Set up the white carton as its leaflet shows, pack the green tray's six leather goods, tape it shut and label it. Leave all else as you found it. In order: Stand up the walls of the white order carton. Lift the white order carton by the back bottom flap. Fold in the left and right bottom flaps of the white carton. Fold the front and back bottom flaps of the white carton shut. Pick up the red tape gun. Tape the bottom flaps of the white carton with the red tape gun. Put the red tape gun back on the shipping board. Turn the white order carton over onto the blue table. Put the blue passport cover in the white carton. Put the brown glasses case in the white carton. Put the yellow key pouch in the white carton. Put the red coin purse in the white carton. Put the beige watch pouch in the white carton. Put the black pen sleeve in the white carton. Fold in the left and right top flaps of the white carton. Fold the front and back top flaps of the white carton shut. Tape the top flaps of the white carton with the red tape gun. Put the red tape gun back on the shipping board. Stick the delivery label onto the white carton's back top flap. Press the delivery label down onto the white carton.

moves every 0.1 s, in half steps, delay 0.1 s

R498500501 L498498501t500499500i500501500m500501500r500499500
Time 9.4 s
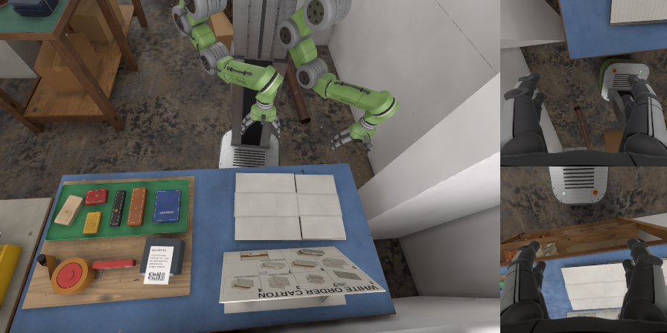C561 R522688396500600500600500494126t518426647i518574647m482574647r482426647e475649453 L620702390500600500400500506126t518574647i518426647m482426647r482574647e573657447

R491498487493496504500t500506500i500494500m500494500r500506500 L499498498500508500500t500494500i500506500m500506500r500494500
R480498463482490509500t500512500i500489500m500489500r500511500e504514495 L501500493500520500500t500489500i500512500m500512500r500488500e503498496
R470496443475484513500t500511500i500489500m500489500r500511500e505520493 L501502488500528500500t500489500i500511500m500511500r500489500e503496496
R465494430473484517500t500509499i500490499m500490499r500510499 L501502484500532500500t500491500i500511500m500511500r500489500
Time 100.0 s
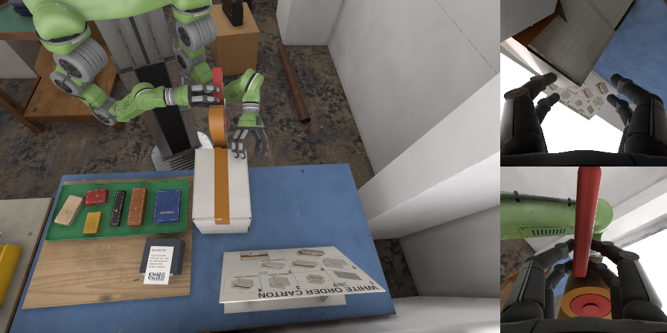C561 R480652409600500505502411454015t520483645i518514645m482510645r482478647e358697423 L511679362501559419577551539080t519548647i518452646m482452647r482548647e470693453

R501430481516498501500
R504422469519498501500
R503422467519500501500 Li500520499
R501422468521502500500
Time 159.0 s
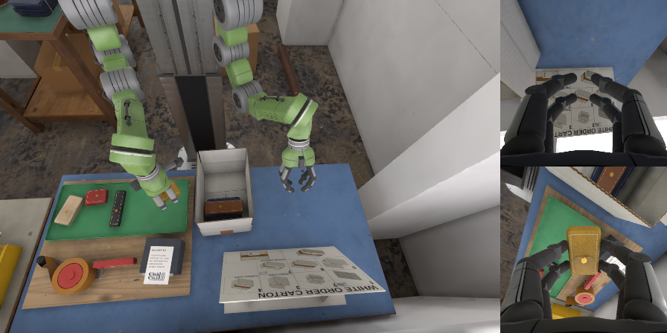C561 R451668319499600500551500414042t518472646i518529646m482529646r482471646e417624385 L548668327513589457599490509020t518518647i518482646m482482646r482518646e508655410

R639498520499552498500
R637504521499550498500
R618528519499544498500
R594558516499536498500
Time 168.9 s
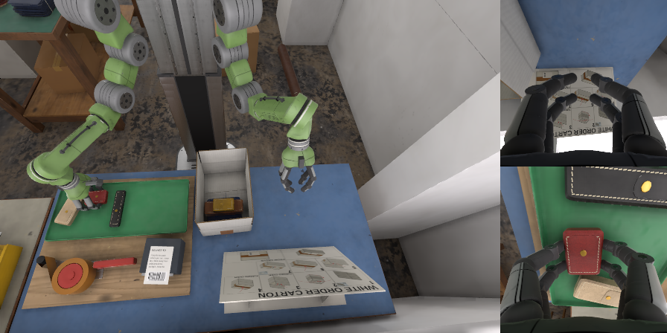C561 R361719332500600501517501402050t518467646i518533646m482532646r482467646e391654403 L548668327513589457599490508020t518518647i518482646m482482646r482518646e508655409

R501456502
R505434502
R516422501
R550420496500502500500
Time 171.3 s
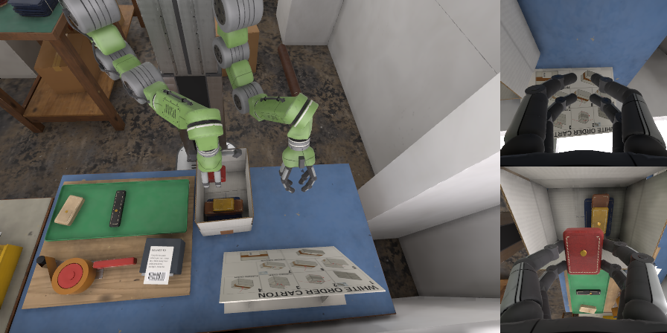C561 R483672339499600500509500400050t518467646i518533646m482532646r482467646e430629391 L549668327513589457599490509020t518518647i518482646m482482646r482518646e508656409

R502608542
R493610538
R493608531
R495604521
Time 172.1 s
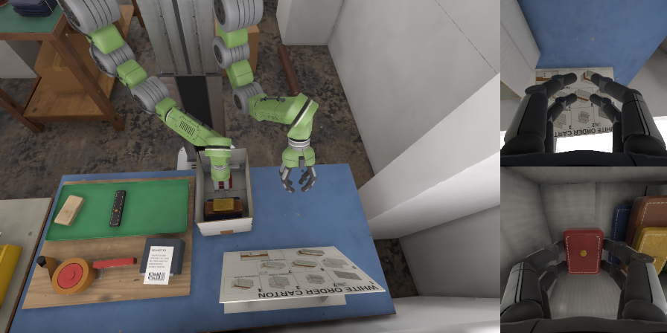C561 R485715349499600500509500400050t518467646i518533646m482532646r482467646e426647398 L549668327513589457599490508020t518518647i518482646m482482646r482518646e508656409

R495530503e498518501 Le500498500
hold
R500500500
hold
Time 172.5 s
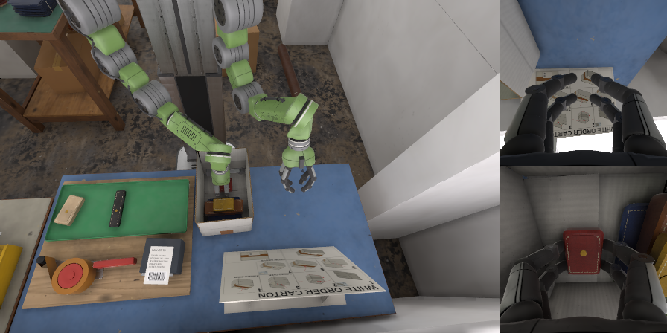C561 R484720349499600500509500400050t518467646i518533646m482532646r482467646e425650398 L548668327513589457599490508020t518518647i518482646m482482646r482518646e508656409

hold
Rt500506499i500492499m500492499r500509499
Rt500502500i500497500m500497500r500503500
Rt500499500i500501500m500501500r500499500
Rt500499500i500501500m500501500r500499500
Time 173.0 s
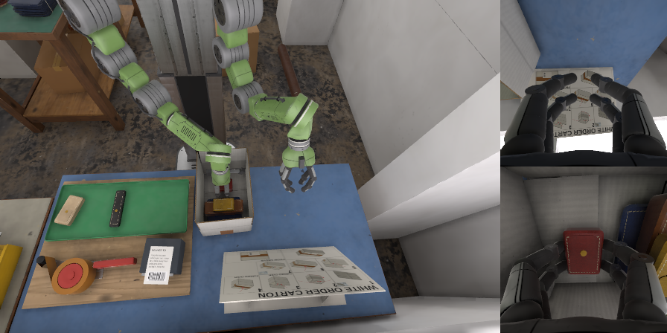C561 R484720349500600500509500400052t518466647i518534647m482534646r482466646e425650398 L548668327513589457599490508020t518518647i518482646m482482646r482518646e508656409

Rt500498500i500501500m500501500r500498500
Rt500498500i500502500m500502500r500498500
Rt500494500i500505500m500505500r500495500
Rt500493500i500507500m500508500r500493500
Rt500495500m500506500r500495500
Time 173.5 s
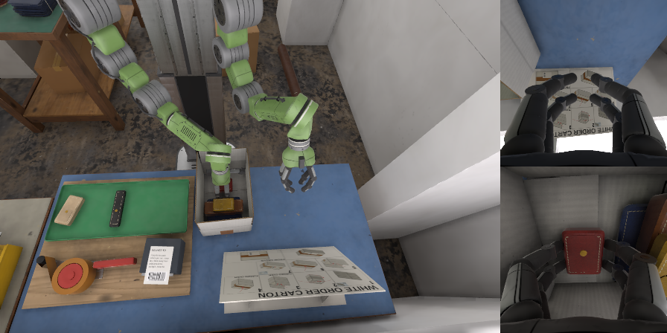C561 R484720349500600500509500400064t518460647i518540647m482539647r482460646e425650398 L548668327513589457599490508020t518518647i518482646m482482646r482518646e508656409

Rt500497500i500503500
Rt500498500
hold
R497494504
R497472504
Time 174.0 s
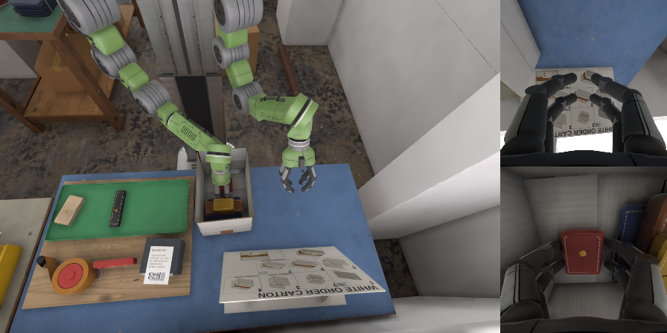C561 R484720349500600500509500400069t518457647i518542647m482542646r482458646e425650398 L548668327513589457599490508020t518518647i518482646m482482646r482518646e508656409

R498446501
R500418500
R499400498
R500388487t500501500
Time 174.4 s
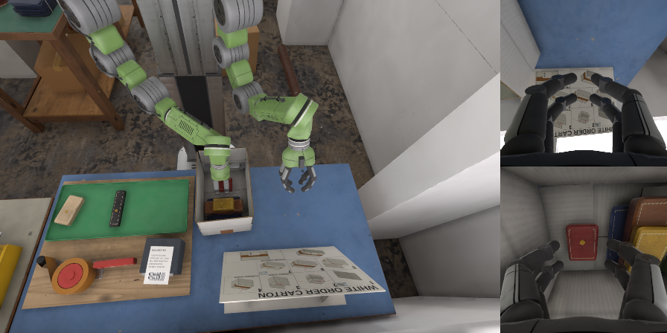C561 R485704349500600500509500400070t518457647i518542647m482542646r482458646e425644398 L548668327513589457599490508020t518518647i518482646m482482646r482518646e508656409

R499384476
R500380466
R497384461
R476394454500494500500
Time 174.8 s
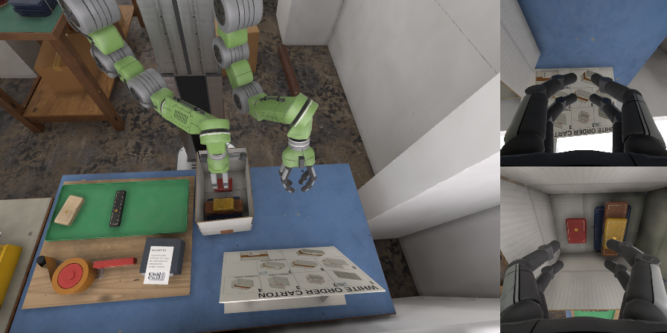C561 R485683343500600500509500400069t518458647i518542647m482542646r482458646e427635395 L548668327513589457599490508020t518518647i518482646m482482646r482518646e508656409

R445410452500486500500
R410448457501476502500e466484486
R382480460501468502500e451508497
R370500464501464502500e446522501 Le501500497
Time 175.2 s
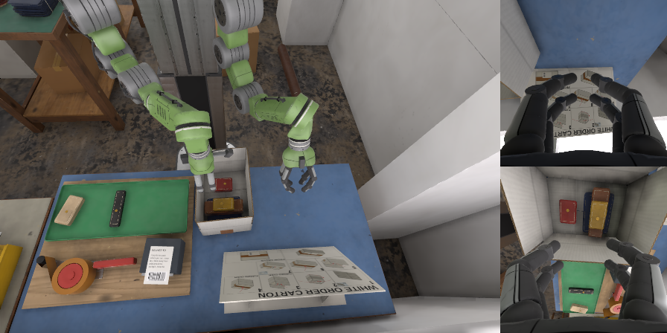C561 R468668332500600500525500403069t518458647i518542647m482542646r482458646e422627390 L548668327513589457599490508020t518518647i518482646m482482646r482518646e508656409

R370506467500466500500e447524503 Le500496500
R372516475500466500500
R376526484501466502500
R378534492501468502500
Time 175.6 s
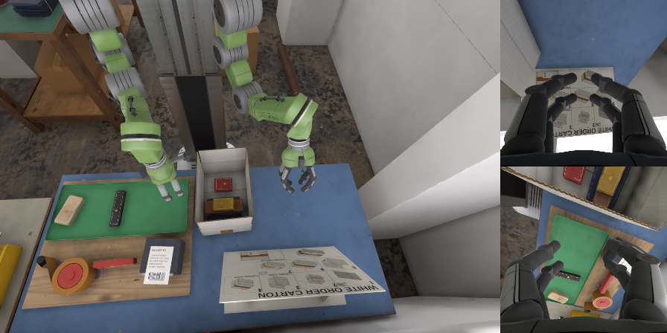C561 R441670326501600500549500413069t518458647i518542647m482542646r482458646e411633392 L548668327513589457599490508020t518518647i518482646m482482646r482518646e508656409

R380540495499470503500
R378542496499470503500
R379540498501470502500e465524516
R379540498501470502500e467514515
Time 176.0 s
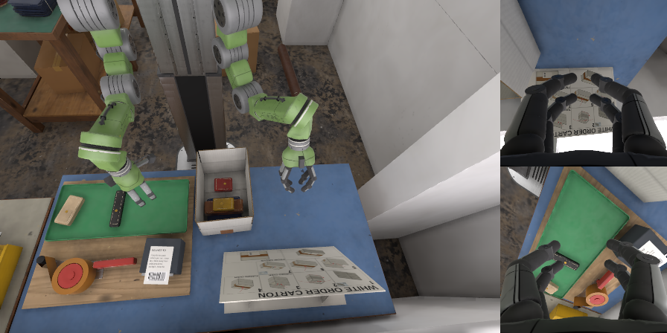C561 R416679324501600501567500426069t518458647i518542647m482542646r482458646e403640396 L548668327513589457599490508020t518518647i518482646m482482646r482518646e508655409

R383540496498470501500e471518509 Le500498500
R381542497498470501500
R380540495499470503500
R380540495499470503500
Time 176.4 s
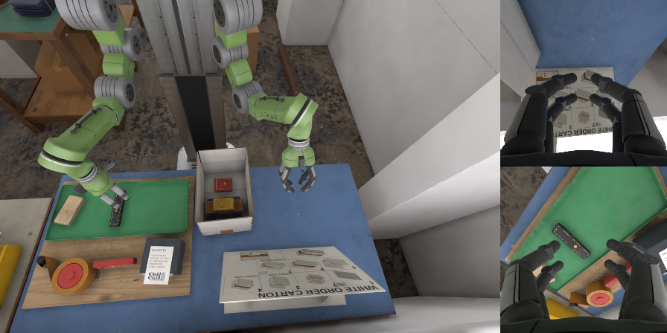C561 R391687323501600500582500442069t518458647i518542647m482542646r482458646e396645397 L548668327513589457599490508020t518518647i518482646m482482646r482518646e508655410

R380540495499470503500
R383538496498470501500
R383538496498468501500
R381540497499468503500
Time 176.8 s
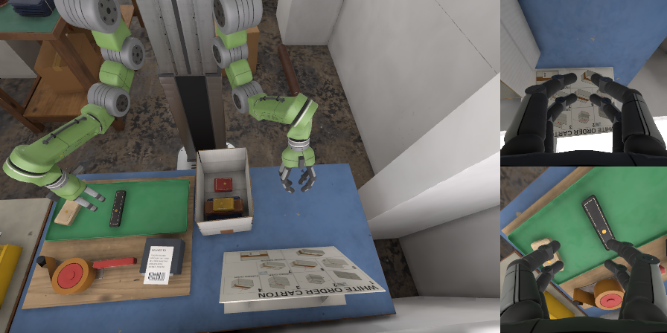C561 R366696322501600500593499463069t518458647i518542647m482542646r482458646e389650393 L548668327513589457599490508020t518518647i518482646m482482646r482518646e508655410

R383538496499470503500
R401532496499476503500
R424524497499482503500
R459512499498490501500
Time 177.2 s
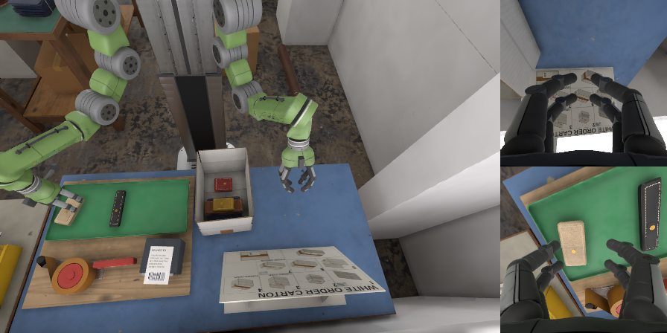C561 R344703321501600501598500480069t518458647i518542647m482542646r482458646e380652387 L548668327513589457599490508020t518518647i518482646m482482646r482518646e508655410

R487504500498496501500
hold
R505498502499500503500
R503498501
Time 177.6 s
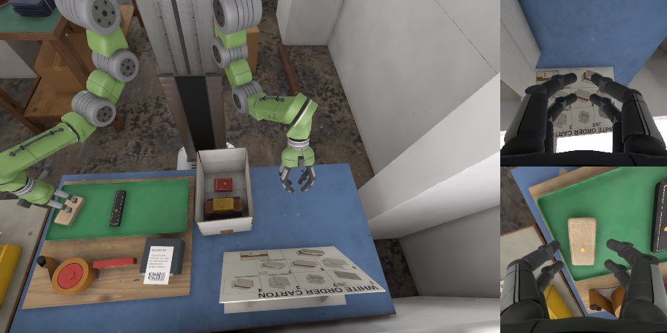C561 R343704320500600500598500482069t518458647i518542647m482542646r482458646e380652387 L548668327513589457599490508020t518518647i518482646m482482646r482518646e508655410

hold
R498502501t500499500e500492500 Le496490505
R498526501
R497548499
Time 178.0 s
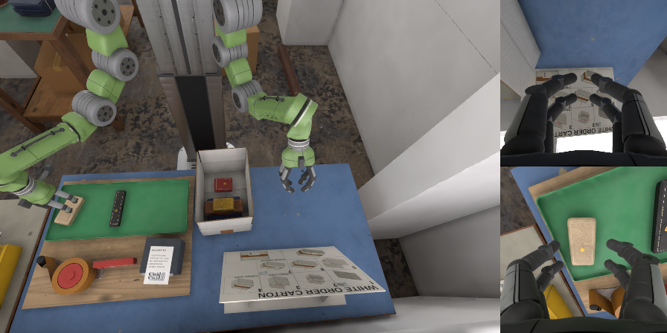C561 R342704320500600500598500482069t518457647i518542647m482542646r482458646e380652387 L548668327513589457599490509020t518518647i518482646m482482646r482518646e508654410

R498556501
R499546498
R501540502
R501532502
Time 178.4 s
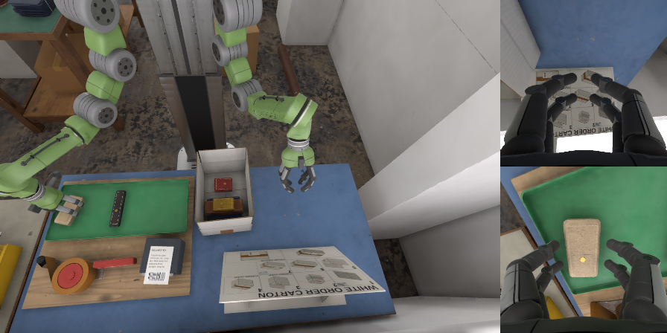C561 R342717320500600501598500482070t518457647i518542647m482542646r482458646e380655387 L548668327513589457599490508020t518518647i518482646m482482646r482518646e507654410

R501518502
hold
hold
hold
hold
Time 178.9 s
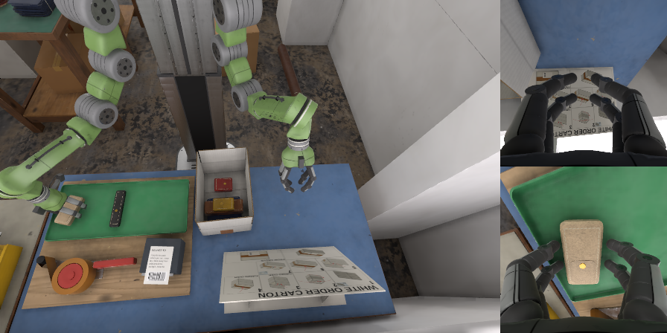C561 R342719320500600500598500482070t518457647i518542647m482542646r482458646e380655387 L548668327513589457599490508020t518518647i518482646m482482646r482518646e507654410

Rt500503500i500497500m500497500r500503500
Rt500505500i500495500m500495500r500505500
Rt500505500i500495500m500495500r500505500
Rt500505500i500495500m500495500r500505500
Rt500505500i500495500m500495500r500505500
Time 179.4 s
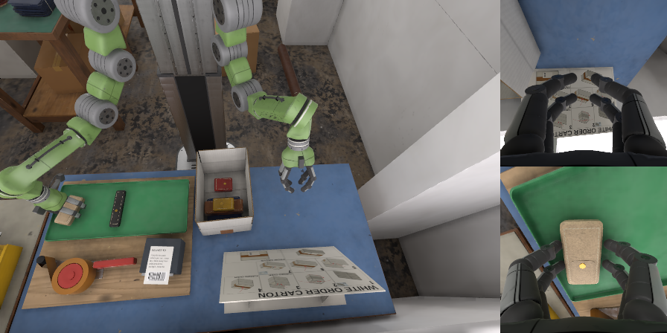C561 R342719320500600500598500482059t518462647i518537647m482537647r482463646e380655387 L548668327513589457599490508020t518518647i518482646m482482646r482518646e507654410

Rt500505500i500495500m500495500r500505500
Rt500505500i500495500m500495500r500505500
Rt500502500i500497500m500497500r500503500
Rt500505499i500492499m500492499r500508499
Rt500509498i500486497m500487497r500513497
Ri500486497m500486497r500513497
hold
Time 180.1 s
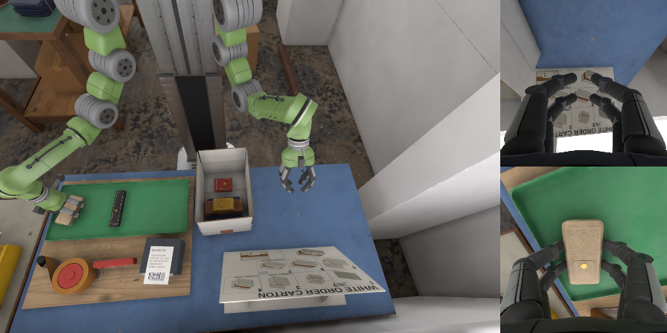C561 R342719320500600500598500482047t518468646i518531646m482531646r482468646e380655387 L548668327513589457599490508020t518518647i518482646m482482646r482518646e507654410

Ri500489498m500489498
hold
Ri500491498
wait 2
R499478503
R501454502
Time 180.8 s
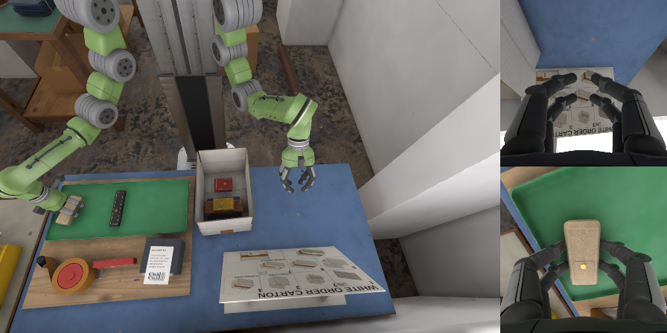C561 R342719320500600500598500482043t518470646i518529646m482529646r482470646e380655387 L548668327513589457599490508020t518518647i518482646m482482646r482518646e507654410

R508430503500502500500
R522416502500506500500
R560420502500514500500
R599432504500524500500
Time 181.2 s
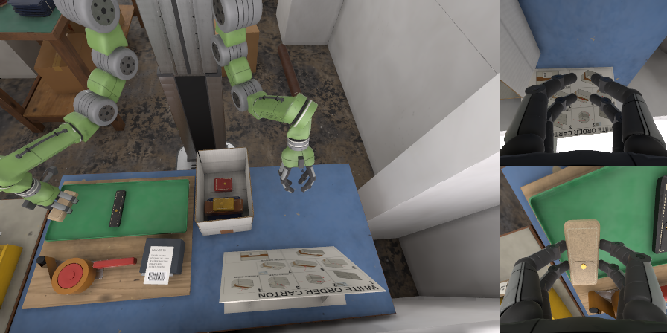C561 R348702320499600500597501477043t518470646i518529646m482529646r482471645e382651388 L548668327513589457599490508020t518518647i518482646m482482646r482518646e507654410

R624442505501530497500
R633446504501534497500
R635450504501534497500
R635452504501534497500
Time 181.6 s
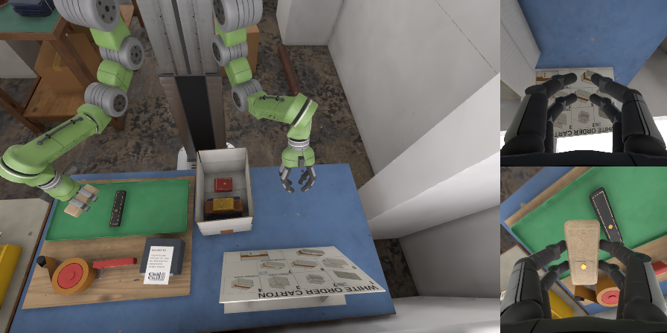C561 R375691321499600499589500455043t518470646i518529646m482529646r482471645e392646394 L548668327513589457599490509020t518518647i518482646m482482646r482518646e507654410

R633452504501534497500e535470506
R633452504502534499500e533466503 Le500500500
R635452504501534497500
R636452505501534497500
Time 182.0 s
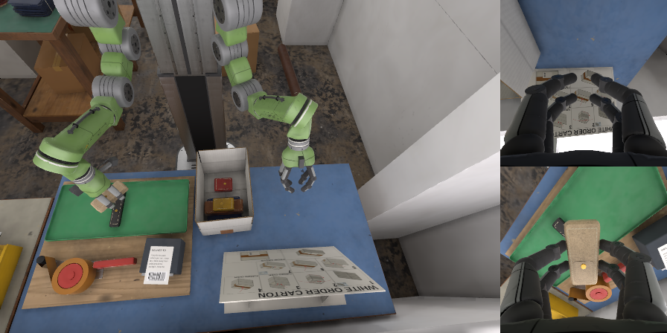C561 R403680321499600500576500434043t518470646i518529646m482529646r482471645e400639396 L548668327513589457599490508020t518518647i518482646m482482646r482518646e507654410

R636452505501534497500e537464485 Le502502499
R634450506501534497500e540472477 Le501504497
R634452506501534497500
R636458510499534498500e548470475
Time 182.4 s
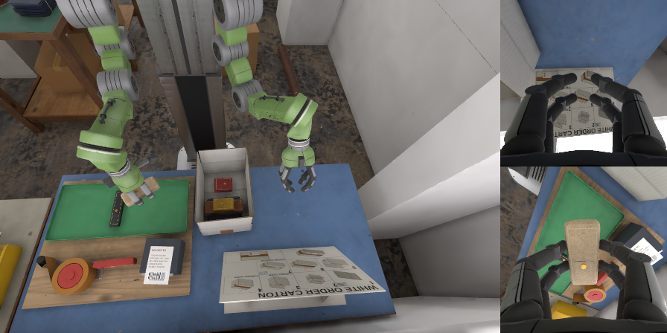C561 R427672322499600500560500420043t518470646i518529646m482529646r482471645e405633393 L548668327513589457599490509020t518518647i518482646m482482646r482518646e507654410

R636470523499536498500e550476483 Le501504497
R636482535499538498500e553484490
R633492543501538497500e555488494
R633500547501538497500
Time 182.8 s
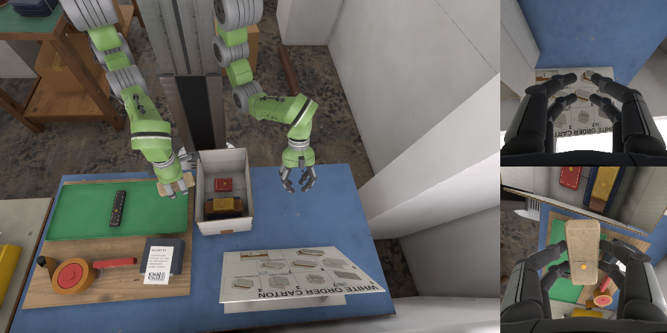C561 R460666328499600500533500406043t518470646i518529646m482529646r482471645e419627390 L548668327513589457599490509020t518518647i518482646m482482646r482518646e508655410

R630508549499538498500
R619522550499534498500
R578556549501522497500
R536592547501512497500
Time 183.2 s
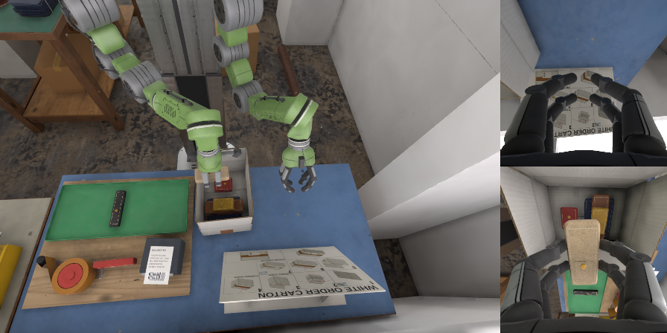C561 R483672339499600500510500401042t518470646i518529646m482529646r482471645e429626391 L549668327513589457599490509020t518518647i518482646m482482646r482518646e508655410

R505612545
R495614541
R494612535
R497608524
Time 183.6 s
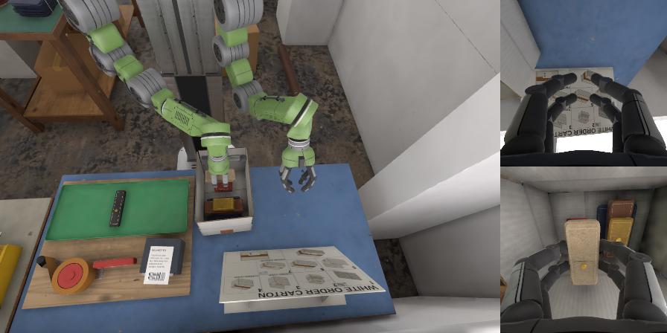C561 R484696347499600501508501400042t518470646i518529646m482529646r482471645e426639397 L548668327513589457599490508020t518518647i518482646m482482646r482518646e508655410

R498592514
R498576505
R498552501
R496530502
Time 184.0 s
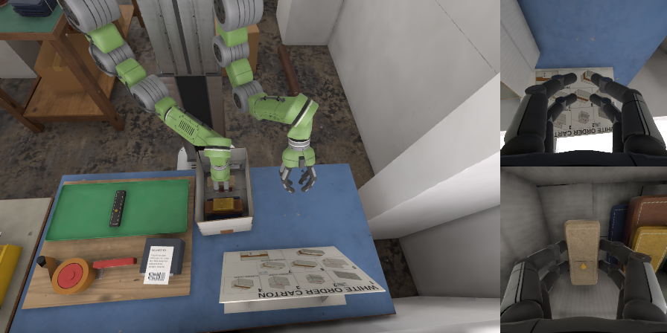C561 R484713348499600501508501400042t518470646i518529646m482529646r482471645e426645398 L549668327513589457599490508020t518518647i518482646m482482646r482518646e508655410

R496512502
hold
hold
hold
Rt500504499i500494499m500494499r500507499
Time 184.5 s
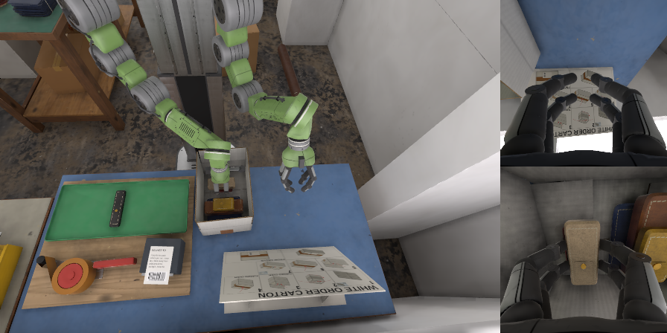C561 R484715348500600500508500400043t518470646i518529646m482529646r482471646e425645398 L548668327513589457599490508020t518518647i518482646m482482646r482518646e508655410

Rt500501500i500498500m500498500r500502500
Rt500499500i500501500m500501500r500499500
Rt500499500i500501500m500501500r500499500
Rt500498500i500502500m500502500r500498500
Rt500498500i500502500m500502500r500498500
Rt500494500i500506500m500506500r500495500
Rt500491500i500509500m500509500r500491500
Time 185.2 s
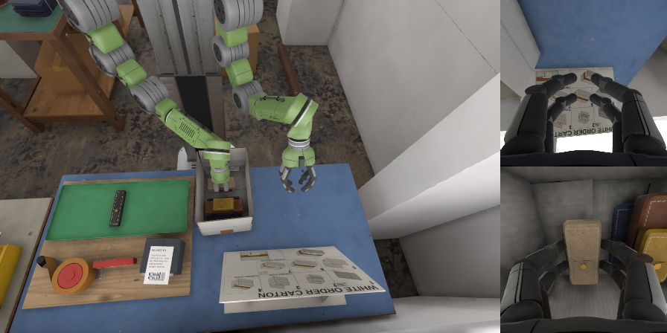C561 R484715348500600500508500400051t518466646i518533646m482533646r482466646e425645398 L548668327513589457599490508020t518518647i518482646m482482646r482518646e508655410

Rt500493500i500508500
hold
hold
Rr500499501
hold
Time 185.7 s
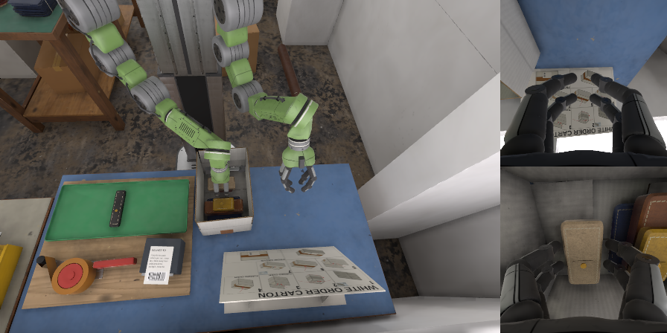C561 R484715348500600500508500400066t518459646i518541646m482540646r482458647e425645398 L548668327513589457599490508020t518518647i518482646m482482646r482518646e508655410

hold
R498494501
R498472501
R498444501
R500412496e501478497
R499390489e506464490 Le502502499
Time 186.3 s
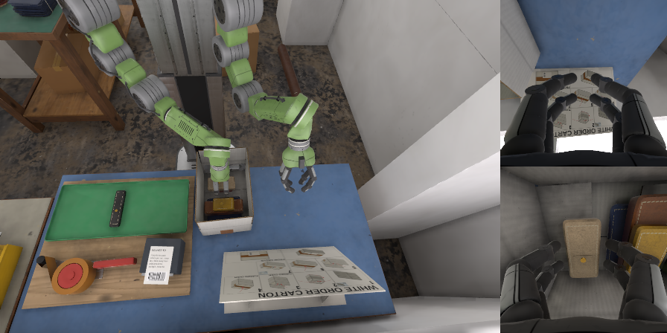C561 R484709348500600500508500400066t518459646i518541646m482540646r482458647e425643398 L548668327513589457599490508020t518518647i518482646m482482646r482518646e508655410

R500378475500500500500
R499378464
R491380457500496500500
R484388456500492500500
